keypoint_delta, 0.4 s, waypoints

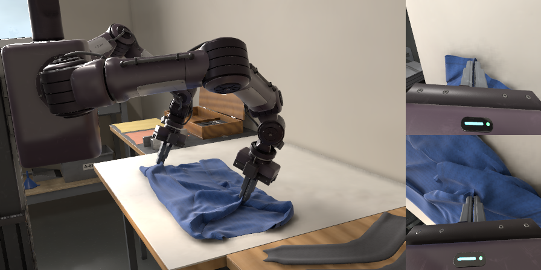R 81 453 1203, -35 91 23, 77 42 -47, 2. L -190 462 1632, -42 89 -17, 82 46 33, 3. Base. Camera 1307, -2 22 97, 100 8 0

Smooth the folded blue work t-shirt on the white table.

R504503496502501501495497505 L503502499496497498503501501 B500500500
